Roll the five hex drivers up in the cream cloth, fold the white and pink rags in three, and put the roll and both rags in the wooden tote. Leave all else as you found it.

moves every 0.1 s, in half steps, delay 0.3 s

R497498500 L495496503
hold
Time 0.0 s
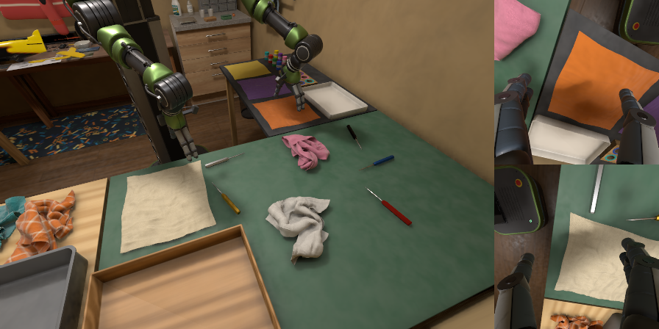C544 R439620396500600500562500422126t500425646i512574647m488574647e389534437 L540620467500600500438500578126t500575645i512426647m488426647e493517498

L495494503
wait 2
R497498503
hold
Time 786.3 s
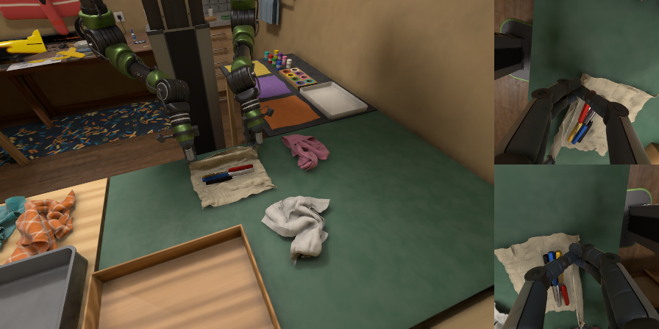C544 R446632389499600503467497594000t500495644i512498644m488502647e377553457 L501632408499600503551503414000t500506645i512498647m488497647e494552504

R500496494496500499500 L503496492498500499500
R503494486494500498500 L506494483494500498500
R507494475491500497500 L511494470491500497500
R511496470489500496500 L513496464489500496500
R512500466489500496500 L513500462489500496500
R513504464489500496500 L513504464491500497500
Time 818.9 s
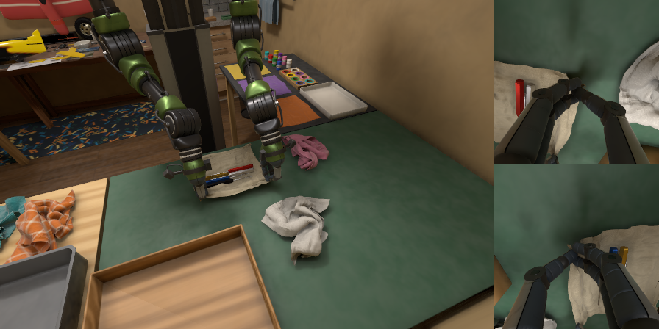C544 R459637357499600504468496595000t500493645i512502647m488500646e400553434 L514637373498600504545504411000t500501643i512499647m488502646e496553468

R487478530 L487478536
R491484525 L490484528
R494490517 L494490517
hold
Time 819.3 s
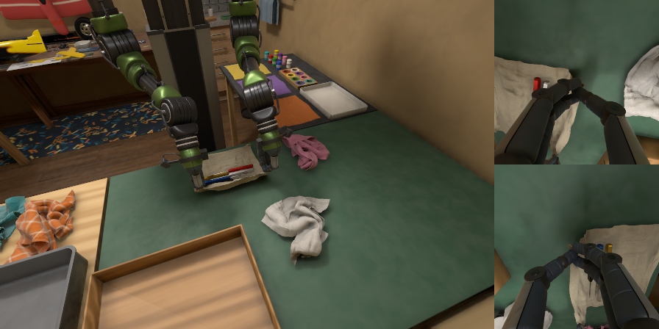C544 R457631362499600503468497595000t500493645i512502647m488500646e396554440 L512631378498600503545504411000t500501643i512499647m488502646e495554476

hold
hold
hold
R497498503 L498498506
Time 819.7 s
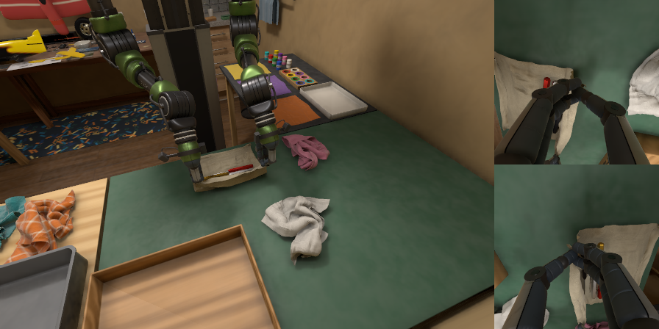C544 R456629365499600503468497595000t500493645i512502647m488500646e394554442 L511629382498600503545504411000t500501643i512499647m488502646e494555480

R495498507 L499496510500498500500
R492496512 L498494516500496500500
R490494518 L499492521498494499500
R488494521 L498494525
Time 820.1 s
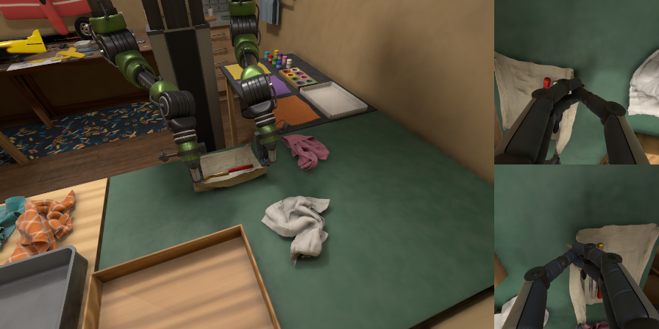C544 R455629365499600503468496595000t500493645i512502647m488500646e394554442 L511629382498600503545504411000t500501643i512499647m488502646e494555480

R487498525 L494498528500496500500
R487504531 L491504531
R486508533 L488508534
R488514534 L487514536
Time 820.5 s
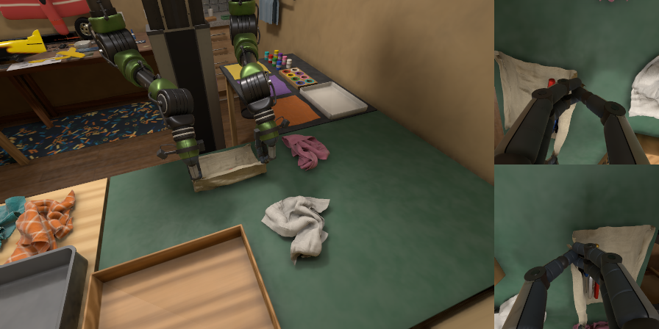C544 R454629367499600503468496595000t500493645i512502647m488500646e392555444 L510628385498600503547503412000t500501643i512499647m488502646e494555483

R488518534498500499500 L488516534498500499500
R489520532 L489520532
R489524532498500499500 L489524530498500499500
R491526526496500499500 L491526526496500499500
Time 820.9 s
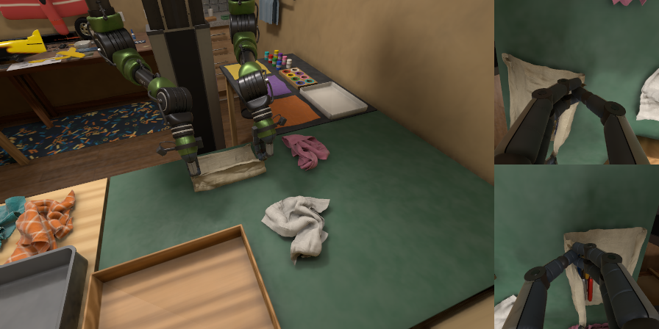C544 R452630373499600503468497595000t500493645i512502647m488500647e389555448 L509630390498600503548504412000t500501643i512499647m488502646e493554487

R491528525 L491528525
R493528521496500499500 L493528521496500499500
R494528517 L494528517
R496524511 L495526513
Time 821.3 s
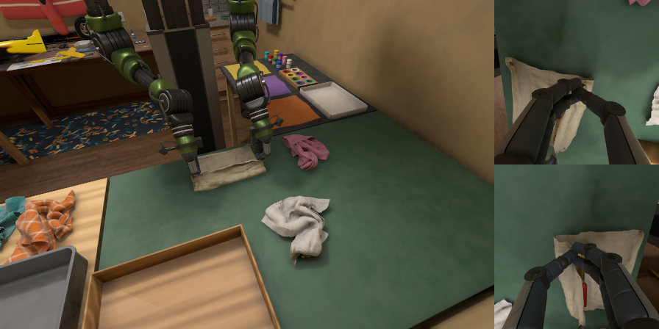C544 R450634377500600502468498595000t500493645i512502647m488500647e386554451 L507634395499600502548502412000t500501643i512499647m488502646e493554492

R497518509498500499500 L497520509498500499500
R498512506
hold
hold
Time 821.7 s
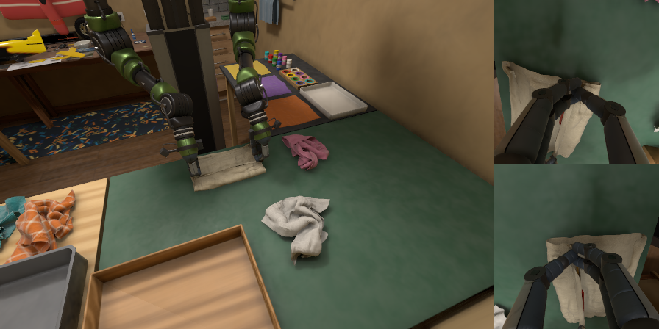C544 R449639380500600501468499595000t500493645i512502647m488500647e384554452 L506638397499600501548501412000t500501643i512499647m488502646e493554494

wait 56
R498500506 L499502504
R497502508 L497504508
R497506509 L496506511
R496508511 L493508513
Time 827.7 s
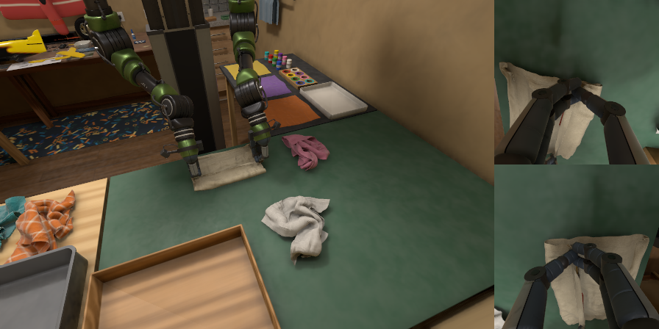C544 R449640380500600500468500595000t500493645i512502647m488500647e384554452 L506639398499600500548500412000t500501643i512499647m488502646e493554494

R495512513 L492512512
R495512513 L492514510
R496512511 L493514508
R497510509 L495510507
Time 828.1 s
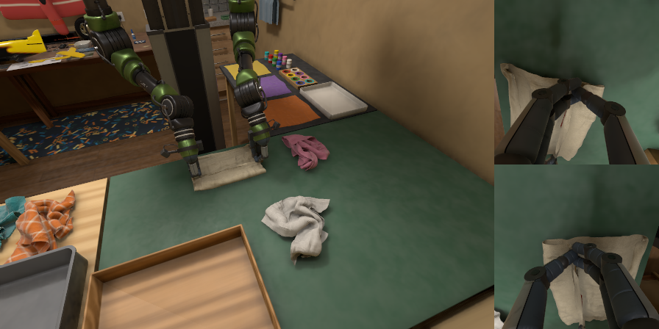C544 R449641381500600500468500595000t500493645i512502647m488500647e384554452 L506640399499600500548500412000t500501643i512499647m488502646e493554495

R498508506 L496506505
hold
hold
L499500502
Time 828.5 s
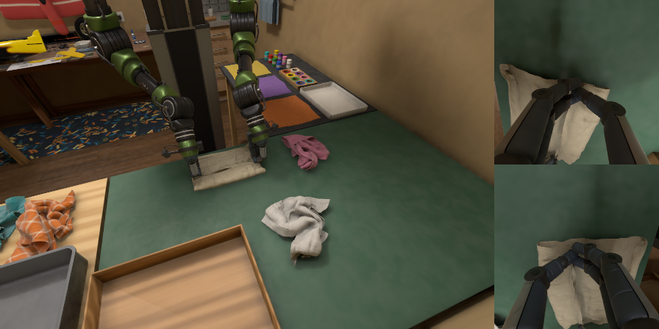C544 R449643383500600500468500595000t500493645i512502647m488500646e383554452 L505643400499600500548500412000t500501643i512499647m488502646e493554495

hold
hold
hold
hold
Rt500525485i500479488m500482489 Lt500480487i500520488m500516490
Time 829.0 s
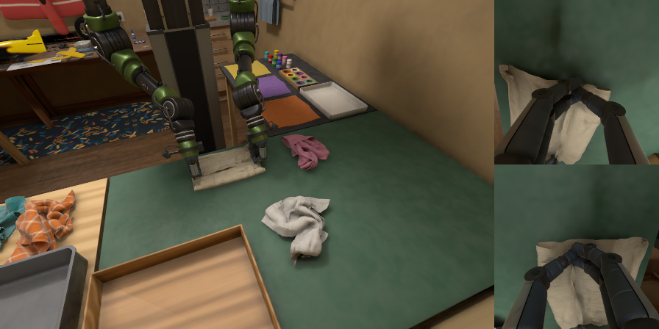C544 R449644383500600500468500595000t500493645i512502647m488500646e383554452 L504643400499600500548500412000t500501643i512499647m488502646e493554495

Rt500513493i500492494m500494495 Lt500493495i500508494m500504496
Rt500497498i500507498m500509499 Lt500509501i500492499m500489500
Rt500490500i500513499m500514500 Lt500516502i500486500m500483501
Rt500487501i500513500m500516501 Li500486500
Rt500490502m500511501 Li500490501
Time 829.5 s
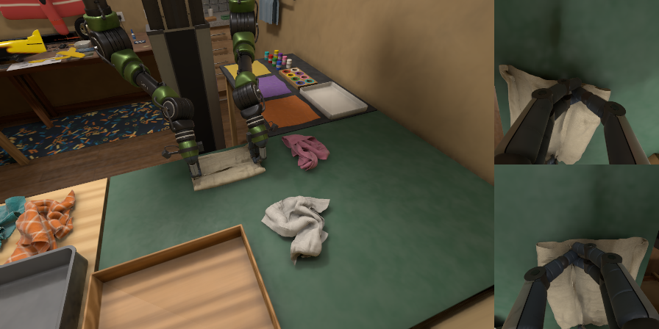C544 R449644383500600500468500595000t500493645i512502647m488500646e383554452 L504643400499600500548500412000t500501643i512499647m488501646e493554495

Rt500497501i500504501m500505501
Rm500501500
hold
hold
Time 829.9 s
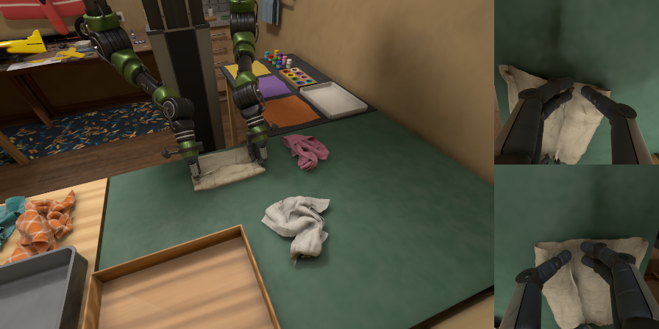C544 R449644383500600500468500595016t500483645i512515646m488515646e383554452 L505643400499600500548500412014t500516645i512486646m488486647e493554495

hold
hold
R499498502
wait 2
R497492501 L501492504500498500500
R495484502 L501486504501496498500
R492476504 L503478510501492498500
R489470507 L502472513501490498500
R487470519 L497472527498490499500
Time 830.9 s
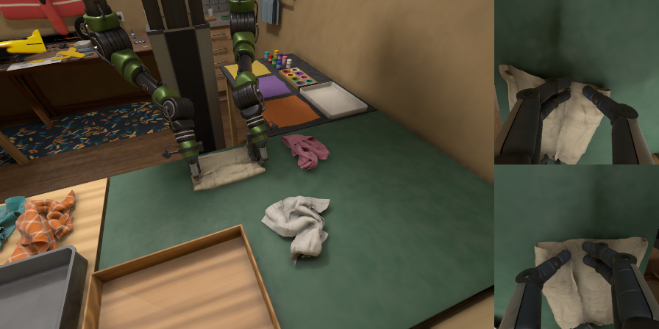C544 R449643383500600500468500595017t500483646i512516647m488516646e383554453 L505643400499600500548500412016t500517645i512484647m488484647e493554495

R483472536 L490474541
R479480560 L481482561500496500500
R477488577 L473488575
R478496581 L471496577
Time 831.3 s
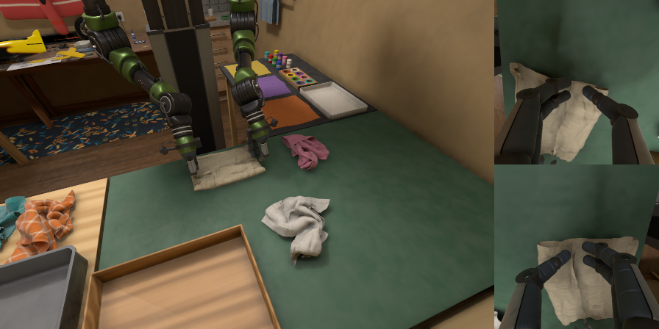C544 R447639384500600500468500595017t500483646i512516647m488516646e381554455 L505639402500600500552500415016t500517645i512484647m488484647e494553498

R480502576 L471500570
R485506560500500500500 L476506557
R490512547 L478512543
R494512534 L485514531
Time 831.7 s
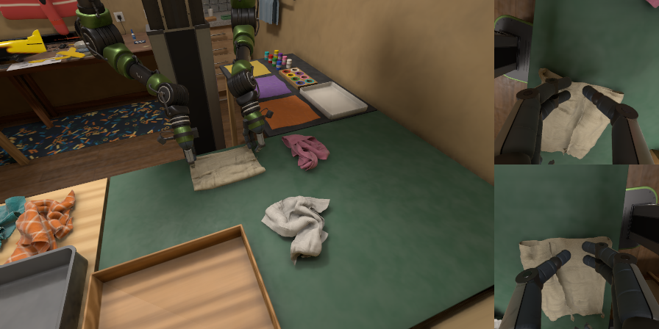C544 R444637394500600500468500595017t500483646i512516647m488516646e372552459 L501637413500600500554500416016t500517645i512484647m488484647e495551508

R495512526 L488512523
hold
hold
L499500504
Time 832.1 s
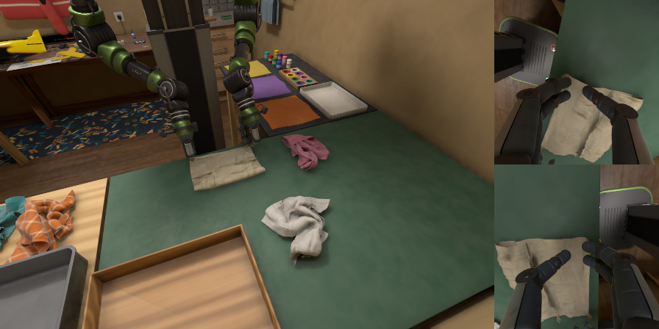C544 R442638403500600499468501595017t500483646i512516647m488516646e366551460 L498638421500600500554500416016t500517645i512484647m488484647e498549514

R499500502
hold
hold
R499508502 L496508501
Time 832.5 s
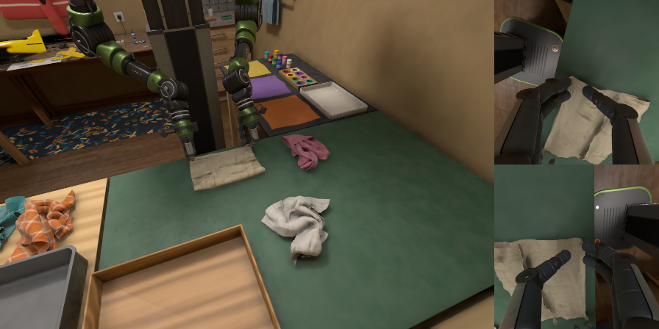C544 R441639405500600500468500595017t500483646i512516647m488516646e365551460 L497639423500600500554500416016t500517645i512484647m488484647e499549515

R497516503502500501500 L493516502
R496522505 L490524503502500501500
R494524504502500501500 L490526505
R497522503502500501500 L492522504
R497518501 L497518503502500501500
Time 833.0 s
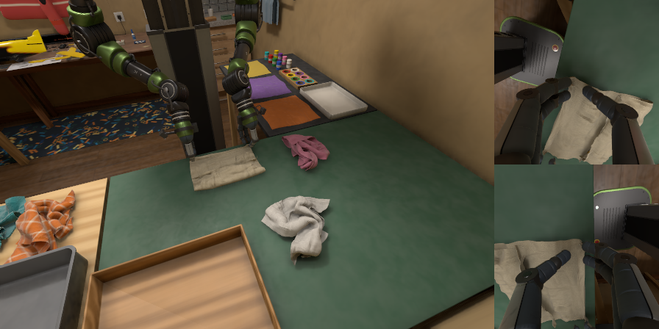C544 R441641405500600500468500595017t500483646i512516647m488516646e366551460 L496641423500600500554500416016t500517645i512484647m488484647e499549515

R500512500 L499512502
R497508501 L500508500
hold
hold
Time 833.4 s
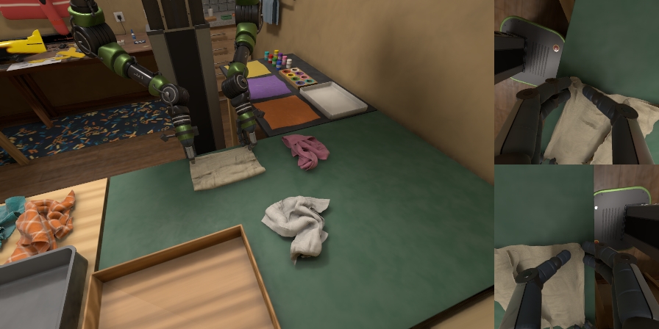C544 R441644406500600501468499595017t500483646i512516647m488516646e367551459 L495644423500600501554501416016t500517645i512484647m488484647e500549513

R499502502
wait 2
Rt500504500i500495500m500496500 Lt500497501i500504500m500505500
Rt500505500i500494500m500495500 Lt500496501i500505500
Rt500505500 Lt500496500i500505500m500506500
Rt500505500i500494500m500495500 Lt500494500i500505500m500506500
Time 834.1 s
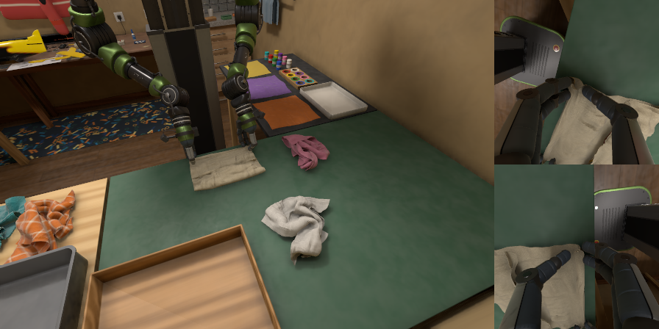C544 R441645406500600501468499595017t500483646i512516647m488516646e367551459 L495645423500600501554501416016t500517645i512484647m488484647e499550513

Rt500505500i500494500m500495500 Lt500494500i500505500m500506500
Rt500505500i500494500m500495500 Li500505500m500506500
Rt500506500i500494500m500495500 Lt500494500i500506500m500506500
Rt500506500i500494500m500495500 Lt500494500i500506500m500506500
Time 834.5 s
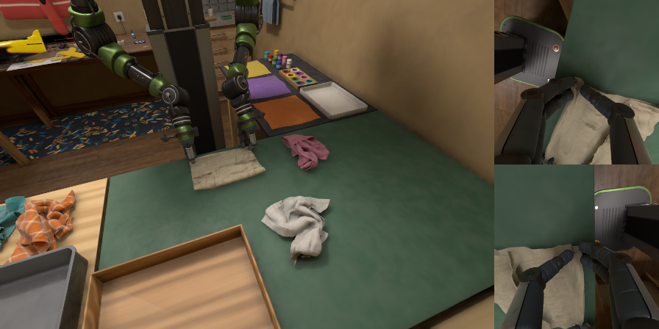C544 R441645406500600501468499595007t500487646i512511647m488512647e367551459 L495645423500600501554501416007t500513646i512489647m488490647e499550513

Rt500506500i500494500m500495500 Lt500499499i500506499m500506499
Rt500501499i500495499m500494500 Lt500496498i500503499m500504498
Rt500505498i500495498m500497499 Lt500492497i500505498m500507497
Rt500509496i500492496m500495497 Lt500488496i500507497m500508496
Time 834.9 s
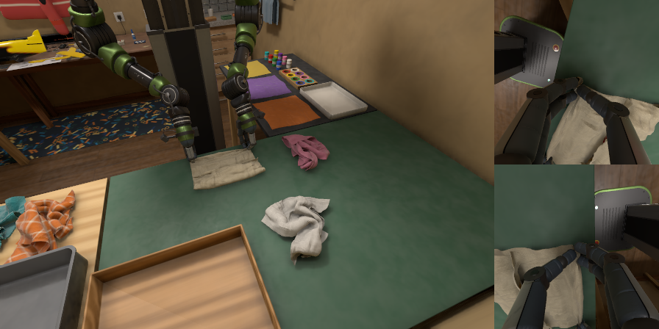C544 R441644406500600501468499595000t500491646i512505648m488507647e367551459 L495645423500600501554501416000t500509647i512494647m488495648e499550513

Rt500513495i500490495m500493496 Lm500509496
Rt500512495
R497504501
Lt500489495
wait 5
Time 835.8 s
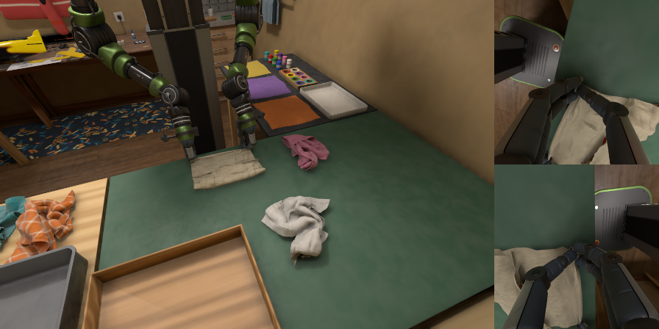C544 R441644406500600501468499595000t500493646i512503648m488504647e367551459 L495645423500600501554501416000t500508646i512496647m488496648e499550513

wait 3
Rt500517492i500486493m500489495 Lt500483492i500512494m500514493
Rt500526485i500479488m500482490 Lt500475486i500519490m500521489
Rt500529482i500476486m500479488 Lt500471482i500522487m500524486
hold
hold
Lm500523487
Li500521488
R498498499 L501500503
R499492497 L502494501
R499482496498500499500 L503484499498500499500
R500474494 L504476495
R500464489496500499500 L505466491496500499500t500473483
R502458484 L507460486
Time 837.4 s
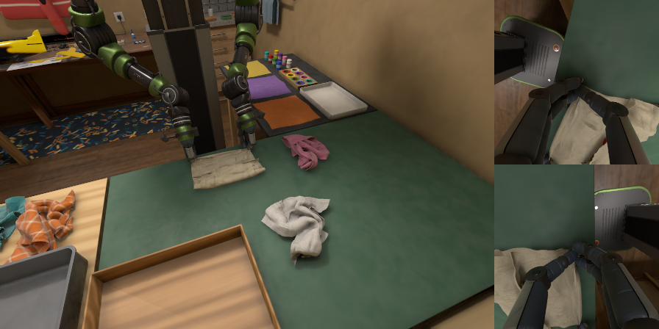C544 R441644406500600501468499595000t500494645i512503647m488503646e367551459 L495645423500600501554501416000t500507646i512496647m488496647e499550513

R506450477496500501500 L507452479496500499500
R509444469494500500500 L510446472495500496500
R511442463 L512442466495500496500
R513444458494500498500 L516444461494498498500
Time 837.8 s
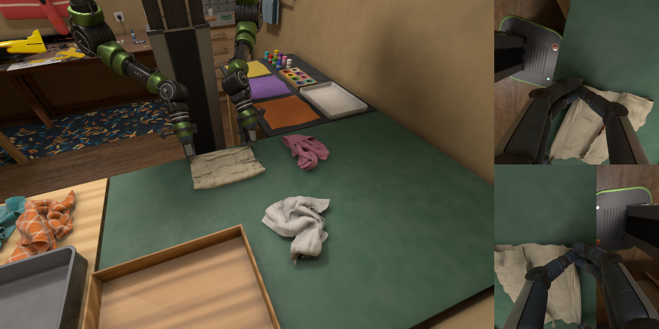C544 R441639404500600500468500595000t500494645i512503647m488503646e366551460 L496640421500600500554500416000t500506645i512497646m488496647e499549514

R516450455494500498500 L516448455494500498500
R515454450492500497500 L517454451494500498500
R516460448 L518460449494500498500
R515466450494500498500 L518466449492500497500
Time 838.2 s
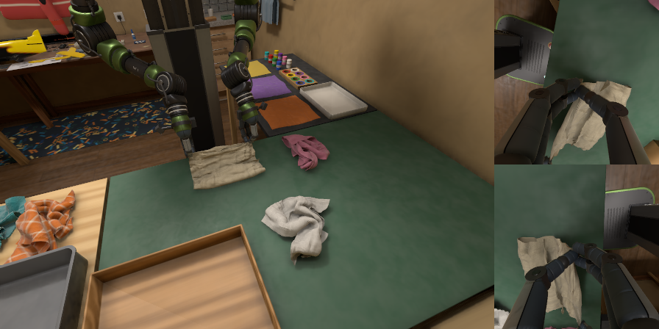C544 R443630398501600497468503595000t500494645i512503647m488503646e367551461 L498631416501600497554497416000t500506645i512497646m488496647e498549514

R517474453494500498500 L517474453
R516480455492500497500 L516480455492500497500
R511486462 L514486460
R509490469494500500500 L513490470
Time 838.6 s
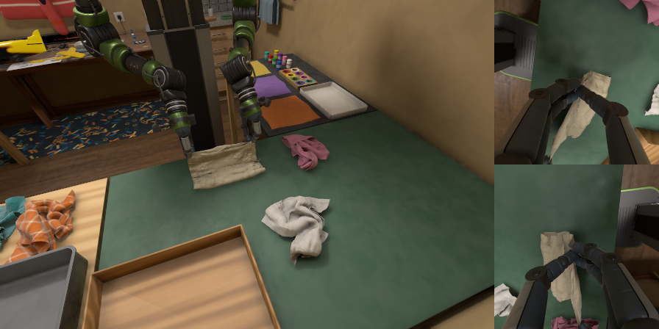C544 R446623390502600494468507594000t500494645i512503647m488503646e371552461 L500624408502600494554494416000t500506645i512497646m488496647e496551510

R505494480 L509494480497500497500
hold
L501498498
hold
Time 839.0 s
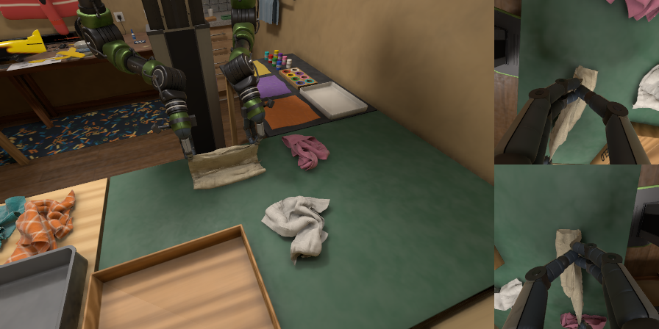C544 R448621383503600491468510594000t500494645i512503647m488503646e375553459 L503621401503600491554491416000t500506645i512497646m488496647e495552506

hold
hold
R500496500 L501498503
R498492499 L502494501
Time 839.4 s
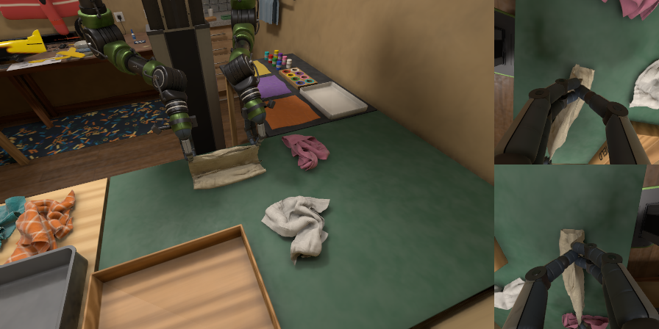C544 R448620382503599490468511594000t500494645i512503647m488503646e376553458 L503621399504599490554489416000t500506645i512497646m488496647e495552505

R499484496498500499500 L503490499498500499500
R499480496 L504486495
R501478492496502499500 L505484493496500499500
R501480490 L505484491
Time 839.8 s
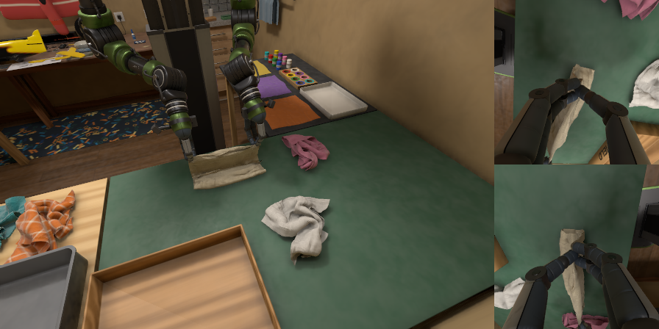C544 R449620381503599490468511594000t500494645i512503647m488503646e376553458 L503621399504599490554489416000t500506645i512497646m488496647e495552505

R503482486496500499500 L507484487
R503484484 L507484486496498499500
R503486484 L507486486
R502488488498500499500 L506490489
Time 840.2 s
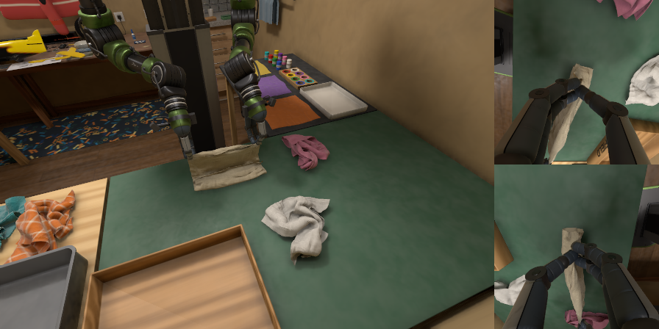C544 R449617380504599488468512594000t500494645i512503647m488503646e376553458 L504618398504599488553488416000t500506645i512497646m488496647e495552504

hold
hold
hold
hold
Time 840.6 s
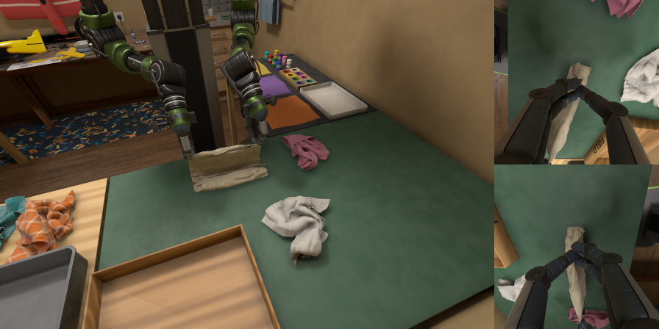C544 R450614377504599487468514594000t500494645i512503647m488503646e377553458 L505616395505599487554486417000t500506645i512497646m488496647e494552503

hold
R501502492498500499500 L504500495498502499500
R504502482 L507500486498504499500
R507504468496500499500 L511502474497506497500
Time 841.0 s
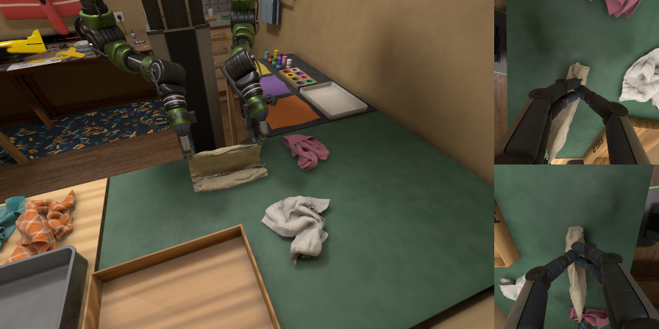C544 R450614377504599487468514594000t500494645i512503647m488503646e377553458 L505616395505599487554486417000t500506645i512497646m488496647e494553502

R511506457494500498500 L515504465497506497500
R513512452 L516506459495506496500
R513514450494502498500 L518510455495506496500
R513518450494502500500 L518516455495504496500
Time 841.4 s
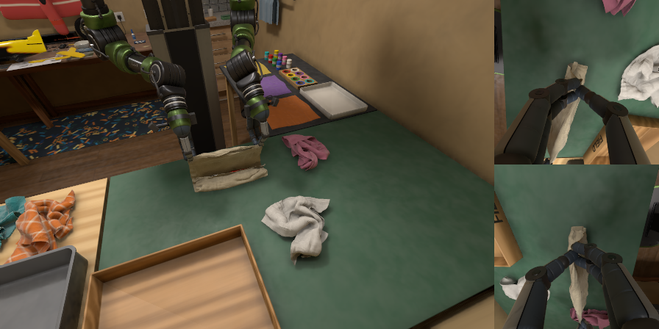C544 R451614374505599486468515593000t500494645i512503647m488503646e379553457 L506616393505599486552485416000t500506645i512497646m488496647e494553501

R515520452492500499500 L518520455494502498500
R513526456 L517526457494500498500
R513530458494500498500 L516530459
R510534459 L516534461
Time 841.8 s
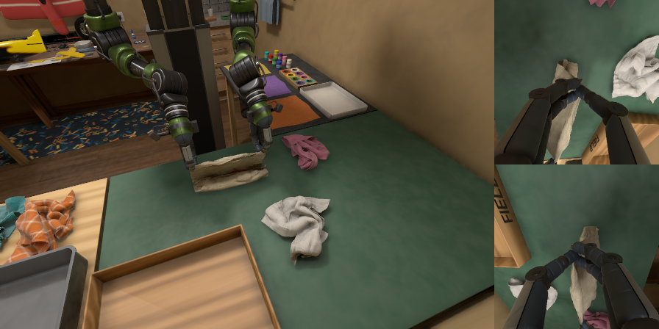C544 R453616366506598483469518593000t500494645i512503647m488503646e384554453 L508618385506598483549482415000t500506645i512497646m488496647e494554495

R510538461 L515538463
R508542465500500500500 L514542467
R509544467502500501500 L513542469
R508544471504500501500 L511544474502500501500
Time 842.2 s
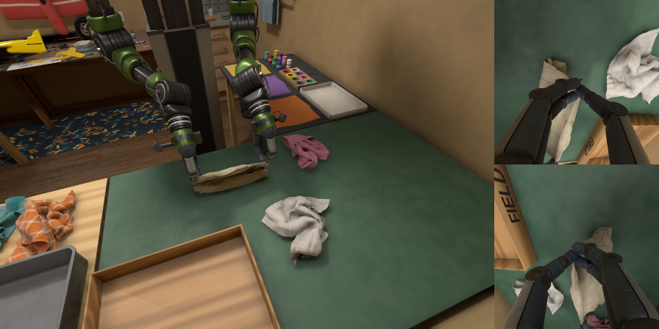C544 R456621359507598480468521593000t500494645i512503647m488503646e388555448 L511622378507598481549480415000t500506645i512497646m488496647e494554488

R506544477 L511544476504500501500
R505542480506500502500 L509544482506500502500
R502542484 L507542486506500500500
R500540487506500502500 L506538489506500500500
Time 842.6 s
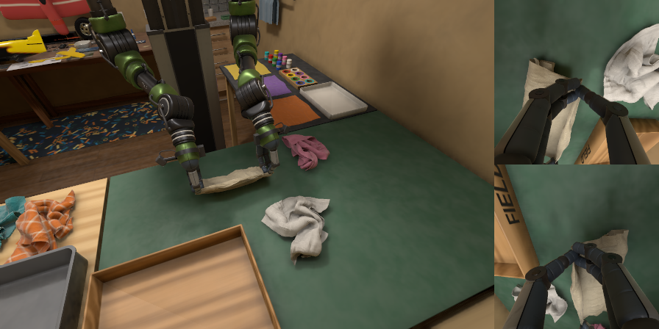C544 R458628353506598481468520593000t500494645i512503647m488503646e393554442 L513629372506598481549480415000t500506645i512497646m488496647e494555481

R498538493506502502500 L504536495
R499532496 L505530498504498501500
R499526497504500501500 L504524501504498501500
hold
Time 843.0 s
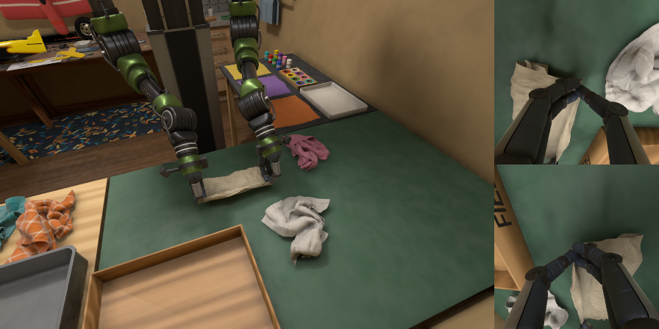C544 R459635350506599484468517593000t500494645i512503647m488503646e398554437 L514636369506599484549483414000t500506645i512497646m488496647e495554474

L501506503
hold
hold
hold
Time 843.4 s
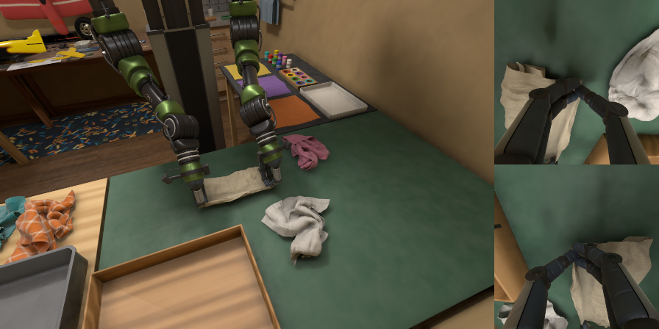C544 R459640349505599486468515594000t500494645i512503647m488503646e400553434 L514640368505599486549486414000t500506645i512497646m488496647e495554470

R497502503501502503500 L501502504502500501500
R498506506503502503500 L500504506504500501500
R497510509508500503500 L499508508508500501500
R498512512509500503500 L499510510510500501500
R498512512509500503500 L497510509509500503500
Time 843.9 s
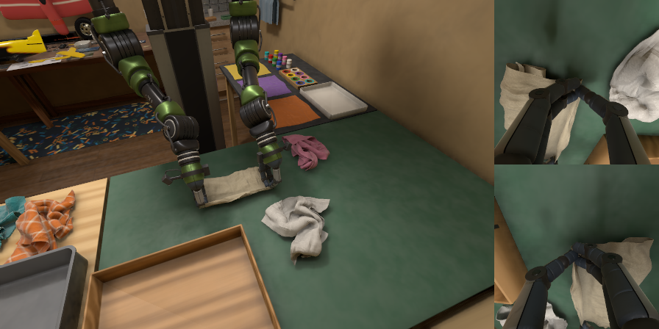C544 R459640349505599487468514594000t500494645i512503647m488503646e400553434 L514641368504599487549486414000t500506645i512497646m488496647e495554470

R498510512508500503500 L497508508508500503500
L498506506
R498504506
L499500504
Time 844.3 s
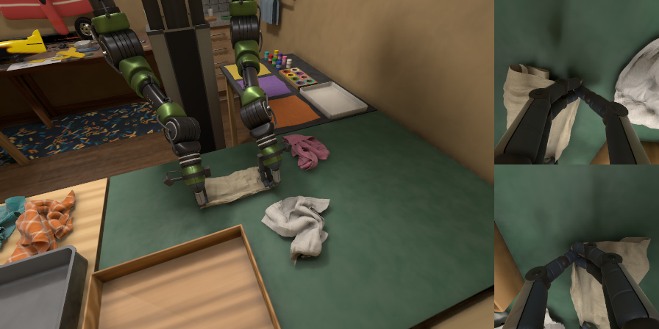C544 R459642350503600491468509594000t500494645i512503647m488503646e401553433 L514642369503600491549491413000t500506645i512497646m488496647e495553468

hold
hold
hold
Ri500477487m500480489
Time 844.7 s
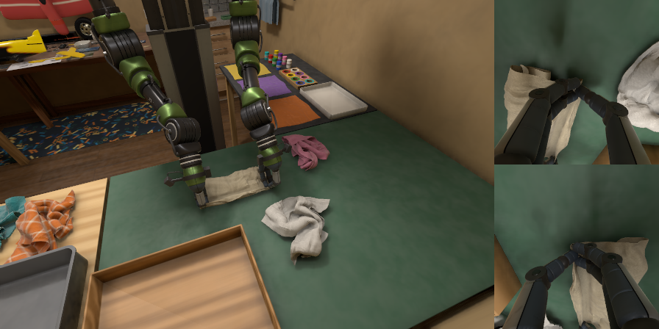C544 R459643351503600493468508594000t500494645i512503647m488503646e402553432 L514643370503600493549493413000t500506645i512497646m488496647e495553468

Rt500519489i500485491m500488493 Lt500481489i500513492m500515491
Rt500502496i500501497m500502498 Lt500498497i500499498m500500497
Rt500491500i500512499m500512500 Lt500509500i500489500m500489499
Rt500488501i500514500m500513501 Lt500512501i500487501m500488500
Rt500487502i500514501m500513502 Lt500512501i500488501m500487500
R499498502t500494501i500506501m500506501 Lt500505501i500495501m500494501
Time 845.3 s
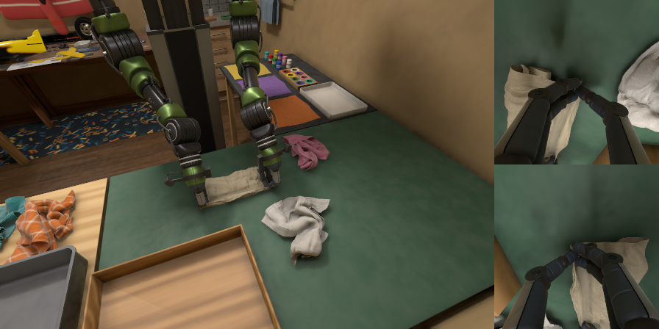C544 R459643351503600493468508594000t500494645i512503647m488504645e402553432 L514643370503600493549493413000t500506645i512496646m488495647e495553468

Rt500499500i500501500m500501500 Lt500501500i500499500m500499500
Rm500499500
Lm500501500
hold
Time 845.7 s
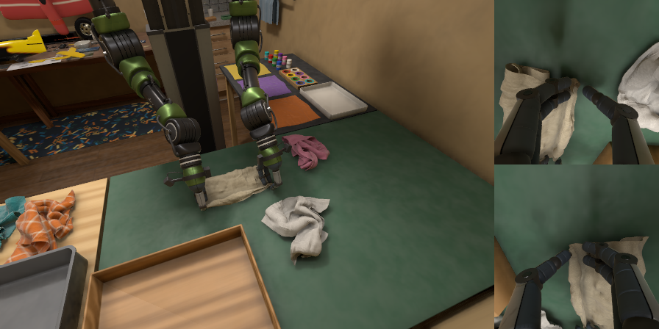C544 R459643351502600493468508594018t500481646i512517647m488517647e402553432 L514643370503600493550493413018t500518645i512483647m488483646e495553468

hold
R497492501502500501500 L501494503502500501500
R496486501 L501486503
R494476500504500501500 L506476502504502501500
R492470499506502502500 L505470504506504502500
R492468506506502502500 L503466510508504503500
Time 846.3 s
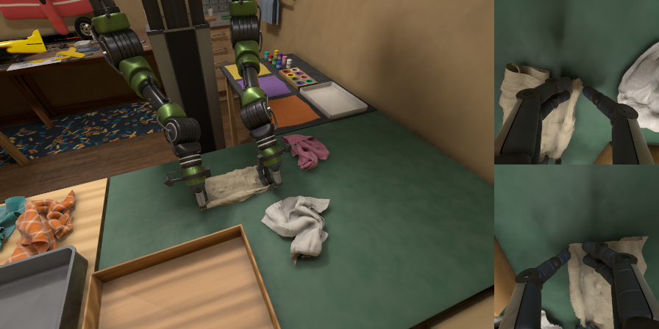C544 R459643351502600493468507594017t500482645i512516647m488516646e401553433 L514643370503600493550493413017t500518645i512484647m488484646e495553468

R493466514506500502500 L497466516506504502500
R495466526506500502500 L488466523506506502500
R497468533506500502500 L481468529506506502500
R498472535506500502500 L479472529506506502500
